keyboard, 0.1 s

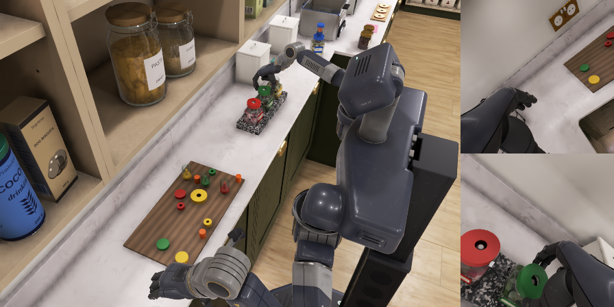R 153 916 1409, 1 100 0, -87 0 49, 53, tips 14 12 124, 24 80 125, 6 80 125, -10 40 62, -21 39 56. L -101 787 388, 0 100 0, 90 0 -44, 96, tips 15 12 123, 21 -106 124, 4 -106 125, -13 -107 122, -28 -104 102. Base. Camera 1047, 0 68 73, 100 0 0

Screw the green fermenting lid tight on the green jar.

R> r1 e10 x15 ring 0 0 -2
